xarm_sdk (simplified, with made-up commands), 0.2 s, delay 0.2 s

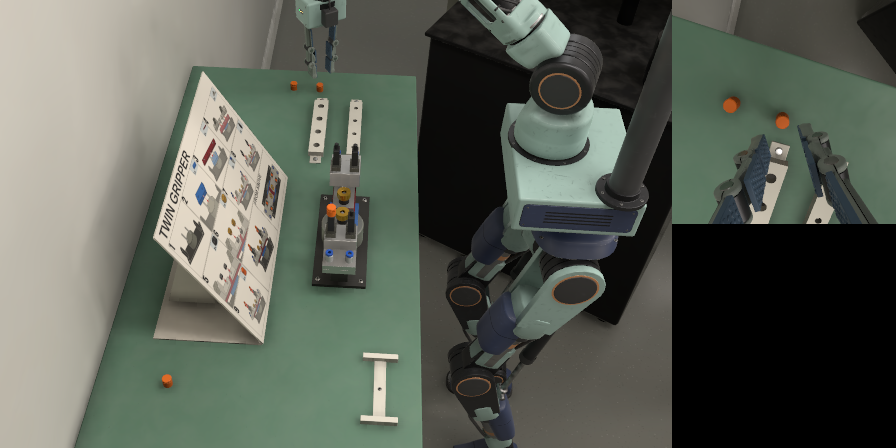R 484 -350 76, -1 1 -100, -84 -54 0, 32. Base. Camera 360 1154 1144, 4 -69 -73, -100 -7 1
arm.set_servo_cartesian([483.9, -349.9, 75.5, -179.9, 0.9, -57.1])
arm.set_gripper_position(196)
base.move(0.0, 0.0, 0.0)

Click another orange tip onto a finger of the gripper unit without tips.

arm.set_servo_cartesian([485.5, -356.5, 61.2, -179.9, 0.3, -59.2])
base.move(0.1, 0.1, 0.0)
